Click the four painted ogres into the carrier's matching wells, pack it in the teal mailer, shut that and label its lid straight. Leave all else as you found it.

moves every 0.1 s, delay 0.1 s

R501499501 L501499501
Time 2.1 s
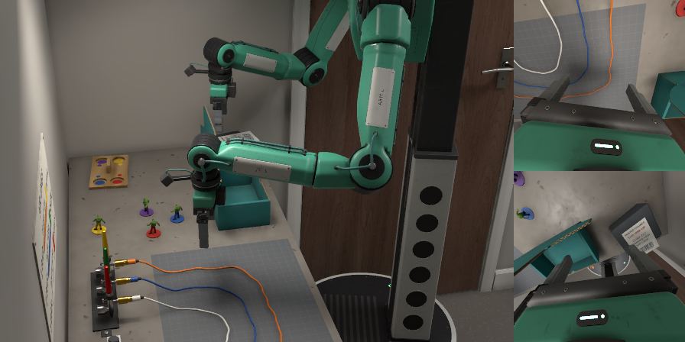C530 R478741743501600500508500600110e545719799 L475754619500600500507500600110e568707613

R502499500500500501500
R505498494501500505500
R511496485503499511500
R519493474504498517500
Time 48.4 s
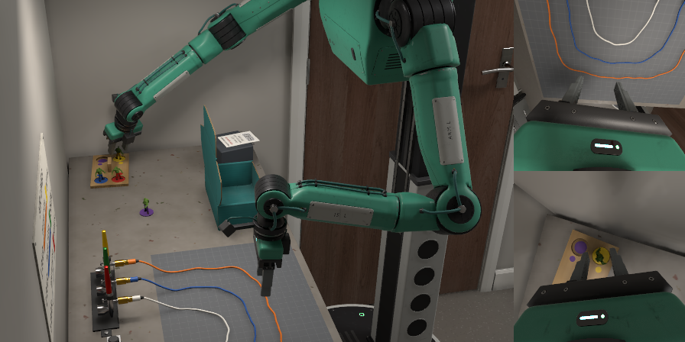C530 R393777771469588536575500566040e483680785 L507750571490600499493500600060e605708574

R483485451498462497500e491491496 L494502566501511505500
R484499442498454496500e491498485 L494502566501511505500
R496503439498451495500e493499487 L494502566501512506500
R511500440499451495500e495497494 L495501566501512506500
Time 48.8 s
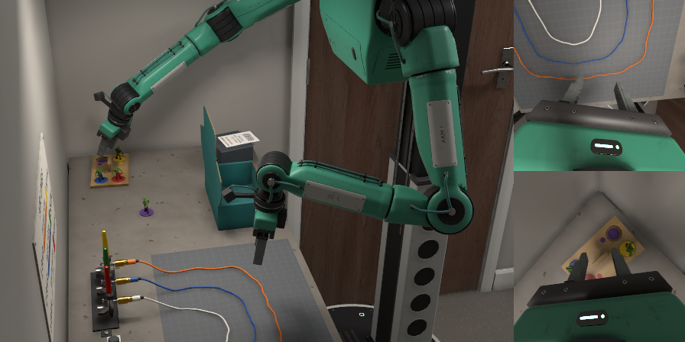C530 R385773749459591511524499597046e480677782 L504752600483598501510500599060e604714584

R527497443500450494500 L496500566502512506500
R537495445501450494500 L495500563502512506500
R539494450502451495500 L496500547501509504500
R539495452502449496500 L498500532501506503500
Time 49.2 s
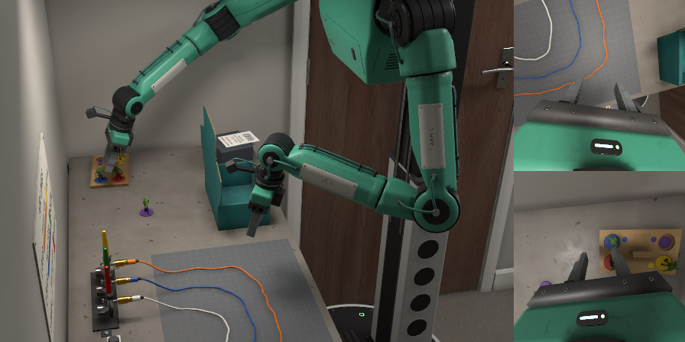C530 R395772728467593487461499592046e479676783 L502752625476597506526500597060e602717592

R540496456501449498500e495499493 L499500515
R543498459499450499500e497500494 L501500504501501501500
R546499464496454501500e502504498
R547501469493459501500e505508499 L502499499
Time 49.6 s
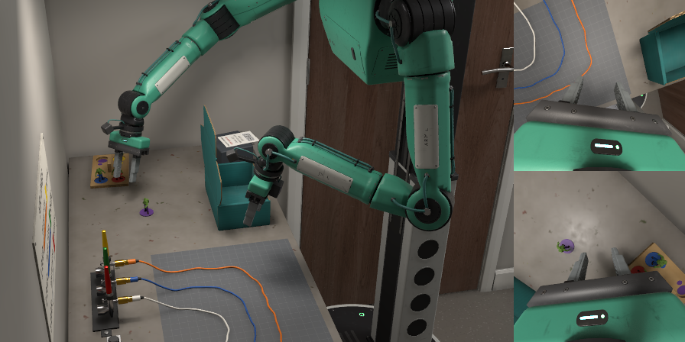C530 R413771706489594469405500532046e478675782 L501752634473596508531500595060e601719595

R537502479493470500500
R524501487495481500500
R511500494497491500500
R504500498
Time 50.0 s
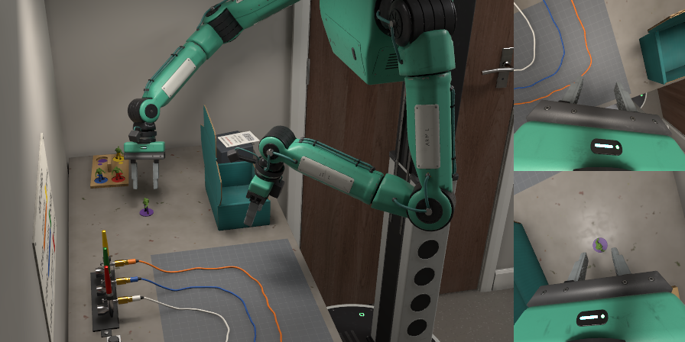C530 R427772698502591459400499493046e480678782 L501752634473596508531500595060e601718595

hold
hold
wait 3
L502499499
hold
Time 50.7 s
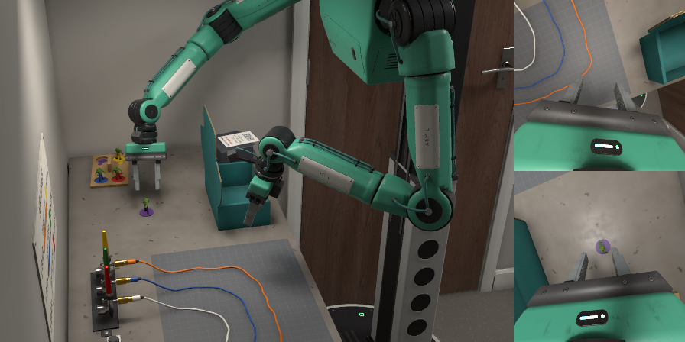C530 R427772697503591458400500492046e480678782 L501752634473596508531500595060e601718595

L502499500
hold
hold
R501504498
R501510496
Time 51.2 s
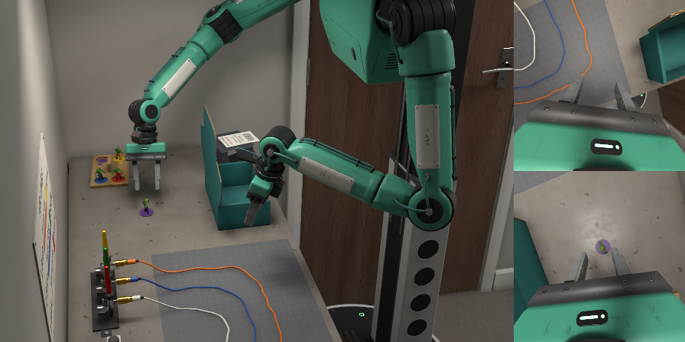C530 R427772697503591458400500492046e480678782 L502752633473596508531500595060e601718595

R500516493
R499519492
R500517493
R501513495500500501460
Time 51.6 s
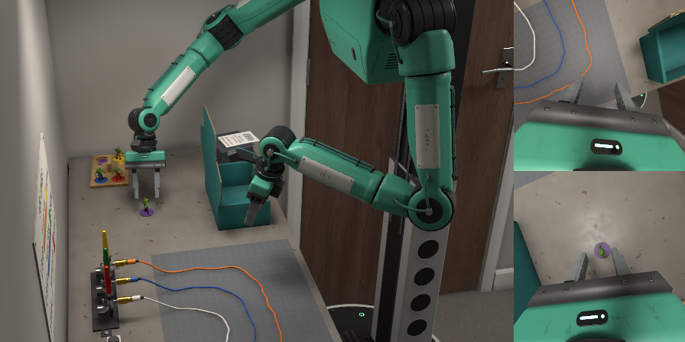C530 R426779695503591458400500492046e481682776 L502752633473596508531500595060e601718595

R501506497500500501460
R501501500501500500460
hold
R500497500
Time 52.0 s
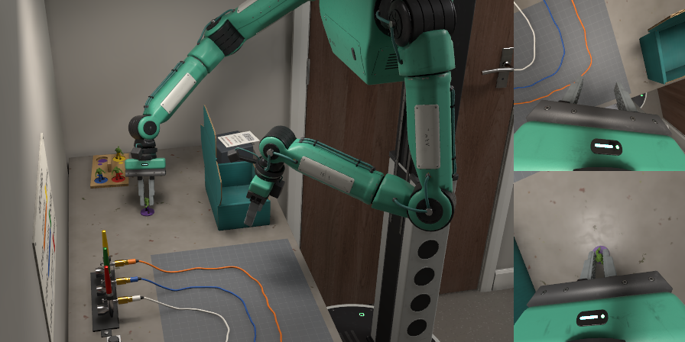C530 R427783694503591459400500492014e481684773 L502752634473596509531500595060e601718595

R499489501500501500500
R495480505500504500500
R481474518501511500500e495483517
R468473530501519500500e494481518
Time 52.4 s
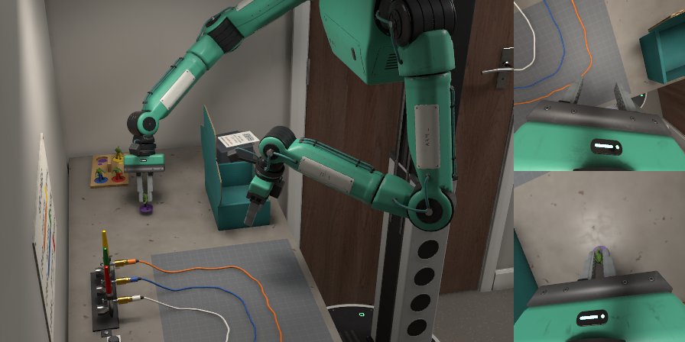C530 R424777695501591459400500497014e480680778 L502752633473596509531500595060e601718595

R457477538501526500500e496484516
R453485543501531500500e497489510
R451489545501536500500
R452491546500541501500
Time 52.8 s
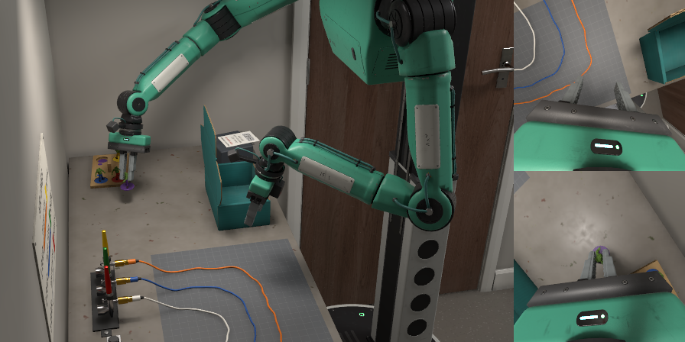C530 R405769713486592463407500537014e479674784 L502752634473596508531500595060e601718595

R454494549500545501500
R457497553500547502500
R464501556500545502500e496497496
R472505559500543501500
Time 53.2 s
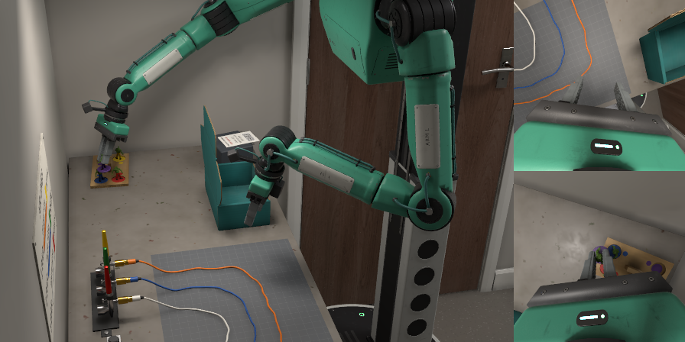C530 R388767732467592477443500582014e478673785 L502752634473596508531500595060e601718595

R483508558501539501500
R495511555501535501500
R505513548501529501500
R511515538500522501500
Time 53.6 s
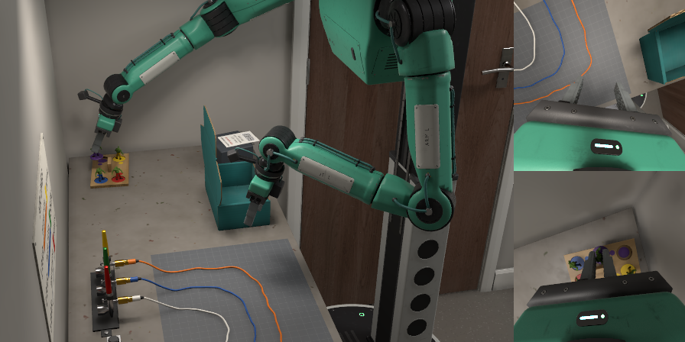C530 R380772760459591502505500600014e479674785 L501752634473596508531500595060e601718595

R510516523500513501500
R506514510501506501500
R503509501
R502503500
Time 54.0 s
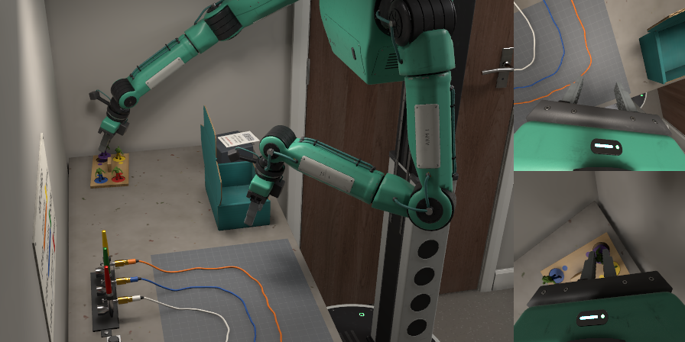C530 R383779769459591509522500598014e481677783 L502752634473596508531500595060e601718595

hold
hold
hold
hold
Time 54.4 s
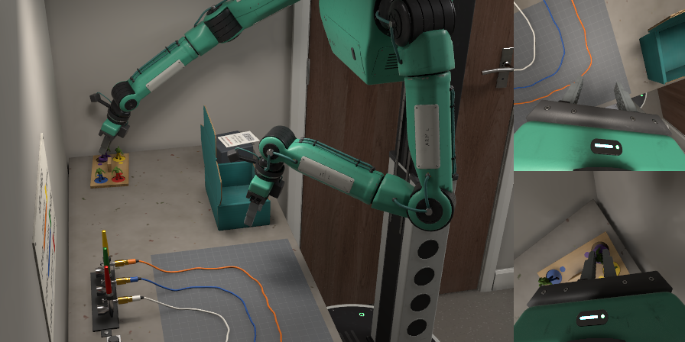C530 R383779769459591510522500598014e481677783 L502752634473596508531500595060e601718595

hold
R501498497
R501497497
hold
hold
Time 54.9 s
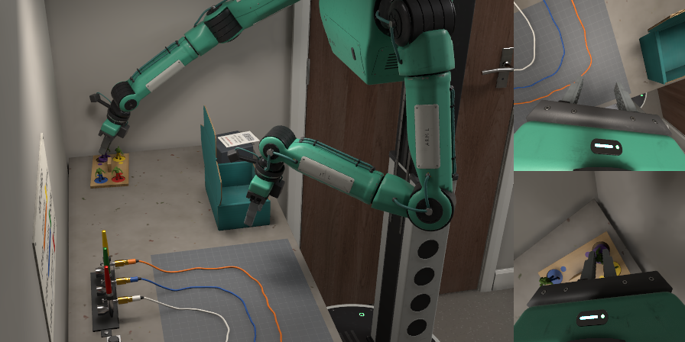C530 R382779768459591509522500598014e480677783 L501752634474596508531500595060e601718595

hold
R497500501
R493500502
R495500500
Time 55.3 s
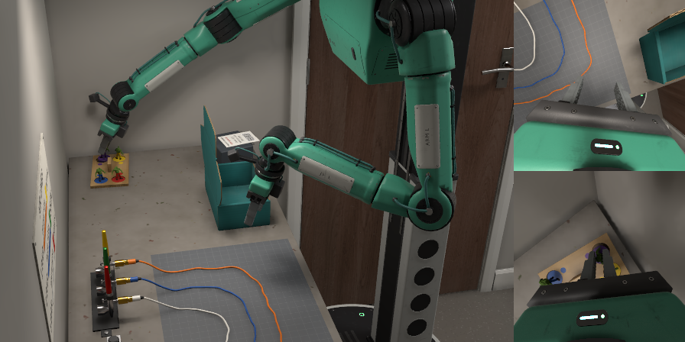C530 R381780769459591509522500598014e480678780 L502752634473596508531500595060e601718595

hold
R502500499
R502500500
R502501500
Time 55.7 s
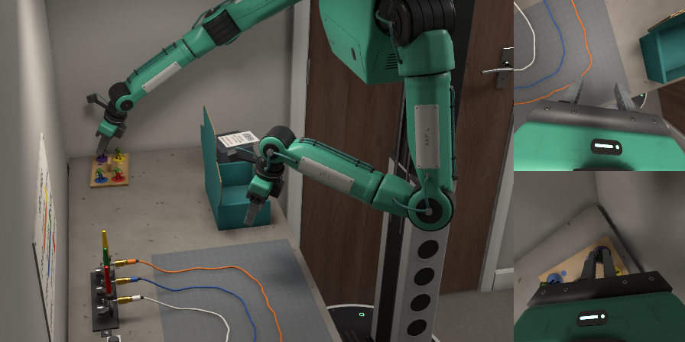C530 R380780769459591509522500598014e479678779 L502752634473596508531500595060e601718595

R502503500
R502505499
R502507499
R502507499
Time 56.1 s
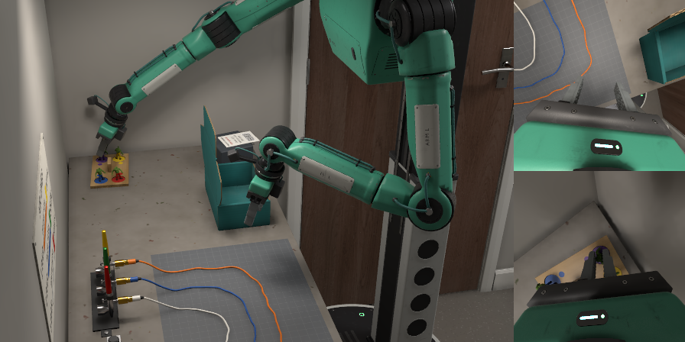C530 R380782769459591510522499598014e479680776 L502752634473596508531500595060e601718595

R501508499
R501509499
R502508499
R502503499
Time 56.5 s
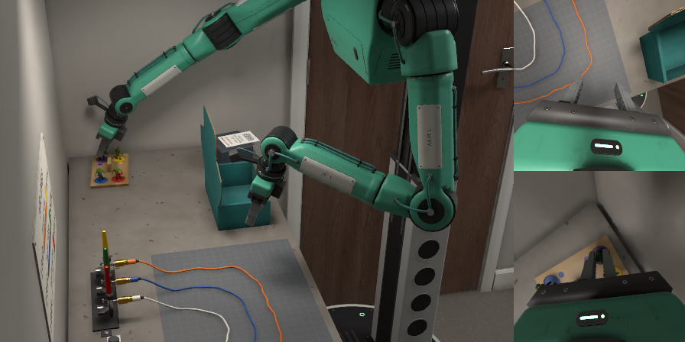C530 R380782769459591510522499598014e479680774 L502752633473596509531500595060e601718595

R502498499
R502495499e499494507
R502493499
R502493499
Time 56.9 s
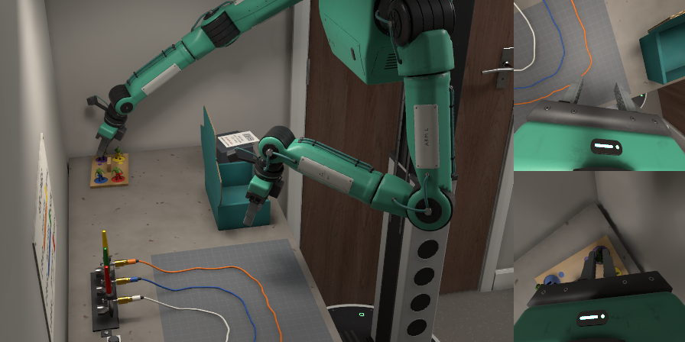C530 R380782769459591510522499598014e479679777 L501752634474596508531500595060e601719595

hold
hold
R502497500
hold
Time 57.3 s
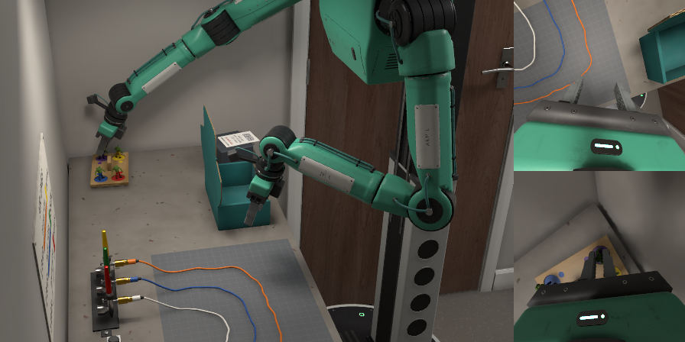C530 R380781769459591510522499598014e479678779 L502752634473596508531500595060e601718595

hold
hold
hold
R502501499
R502505499500500500526
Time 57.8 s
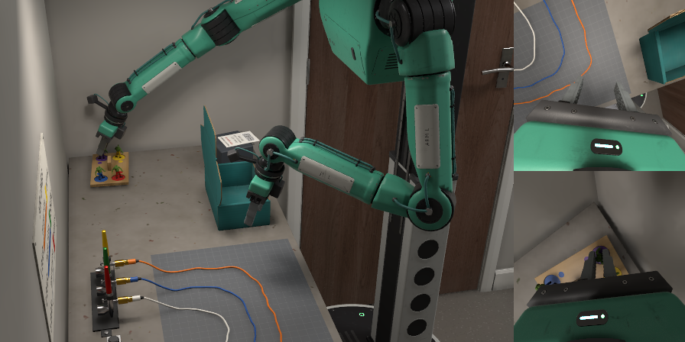C530 R380781769459591510522499598014e479678778 L502752634473596508531500595060e601718595

R502504499
hold
hold
R502497500500500500526
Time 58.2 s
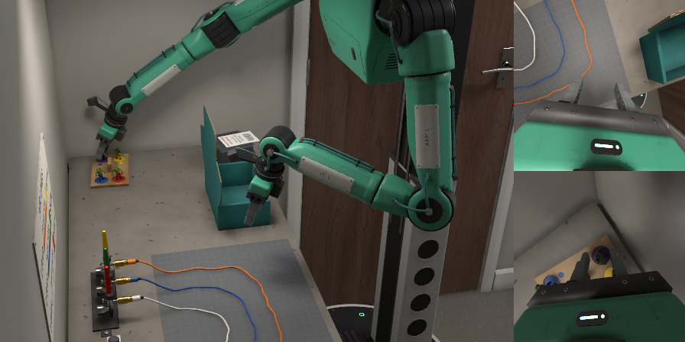C530 R380783769459591510522499598040e479679776 L502752634473596508531500595060e601718595

R502492499
R501484499
R500474499500503500500
R499468500500505500500
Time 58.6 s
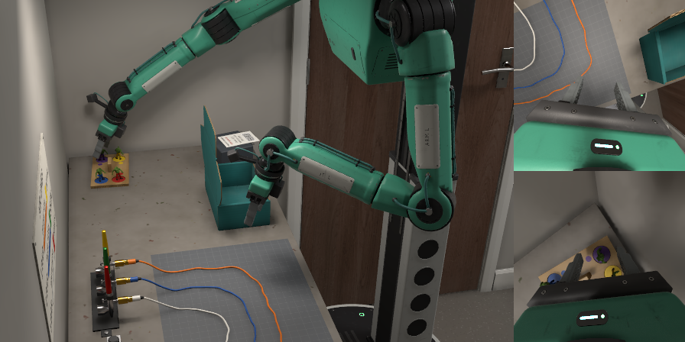C530 R380777769459591510523499597066e479676782 L501752634473596508531500595060e601718595

R497475500499507500500
R495486500499509500500
R497493498500506500500
hold
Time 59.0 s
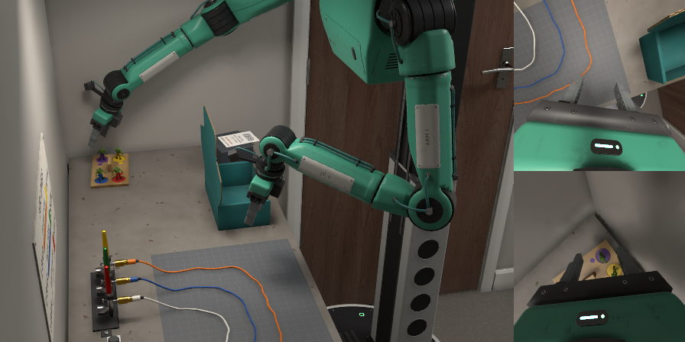C530 R378770769460591513533500594066e478673784 L502752634473596508531500595060e601718595

hold
hold
hold
R501499500
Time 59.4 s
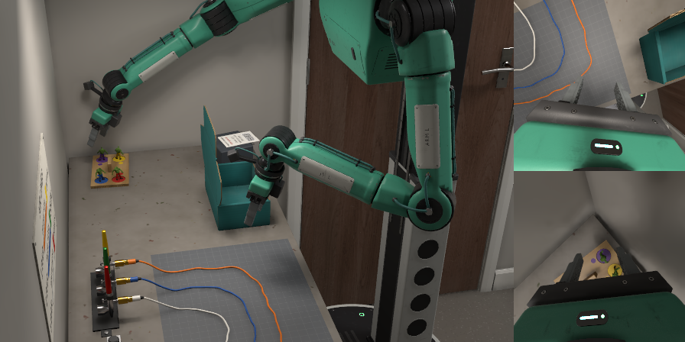C530 R378769769460591514533500594066e478673784 L502752634473596508531500595060e601718595

R501499499
R502499494500499500500
R503500488499497500500
R504501481499495499500e501507492
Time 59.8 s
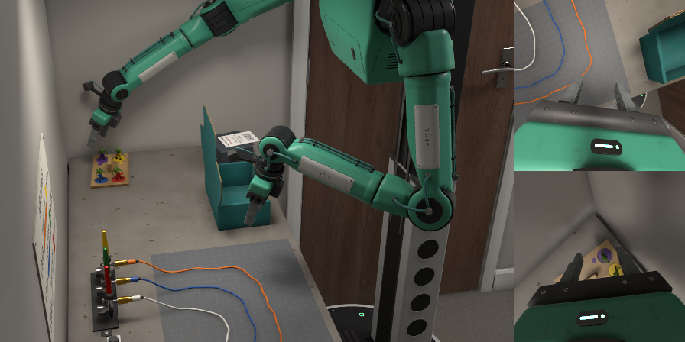C530 R378770767460591513531500595066e478673783 L501752634474596508531500595060e601718595

R506502474499493499500e503512491
R507502467498491499500e505515490
R507502464498490499500e508517488
R507500464498489500500e508519488
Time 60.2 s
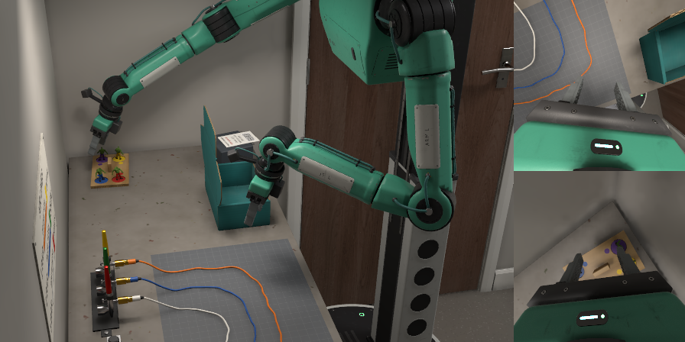C530 R380771756461592507521502598066e479677781 L502752634474596508531500595060e601718595

R508499463497489500500e510520488
R508497467498489501500e512521488
R508496471498489502500e515523487
R508495478498490502500e515523488
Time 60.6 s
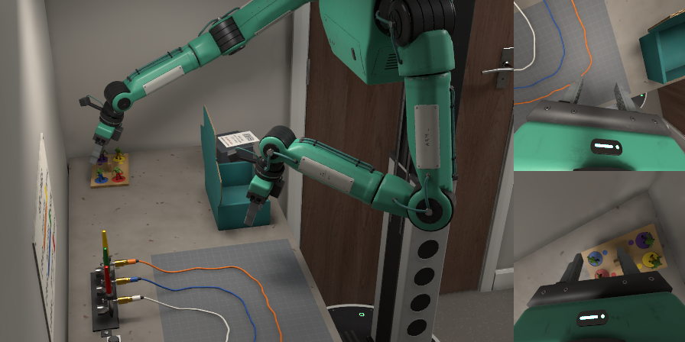C530 R383771740460592496502506600066e486688776 L501752634473596508531500595060e601718595

R507495486499491502500e517523488
R507495493500492502500e519523487
R508496502501494502500e519521489
R508498510501495502500e520520490
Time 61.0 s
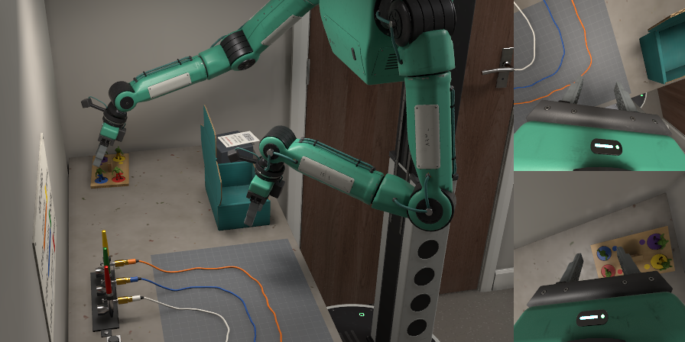C530 R386770737459591490490506599066e494698772 L502752633473596509531500595060e601718595

R509500516501496502500e520519491
R510501520502498502500e519516492
R511502522503499501500e517514493
R511503523503499500500e514511493
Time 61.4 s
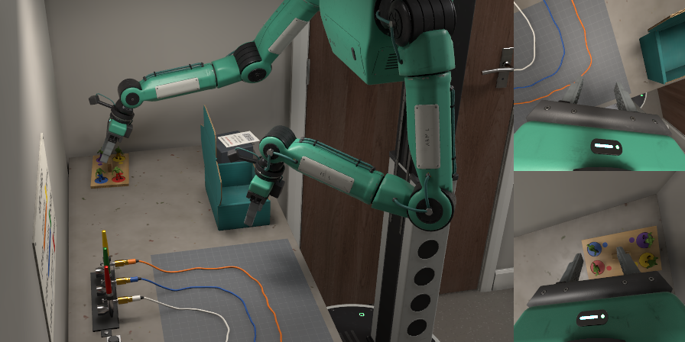C530 R390770744458590490486504599066e501704770 L502752634473596508531500595060e601718595

R510503521503500500500e512509494
R509502518e509507496
R508502512502500500500e506505497
R504500507e502502498
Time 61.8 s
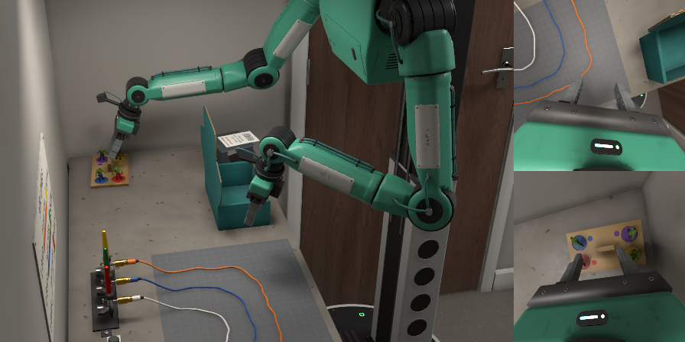C530 R394772752458591493486501599066e508708768 L502752634474596508531500595060e601718595

R502500503
hold
hold
R501500500
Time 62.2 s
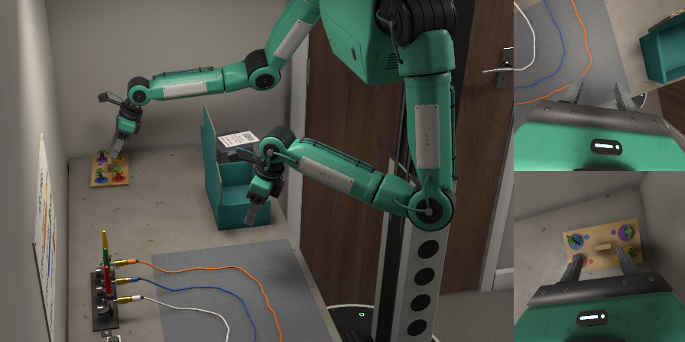C530 R394773754458591494485500599066e509709768 L501752634473596508531500595060e601718595

R500506501
R498514502
R495519501
R492521500
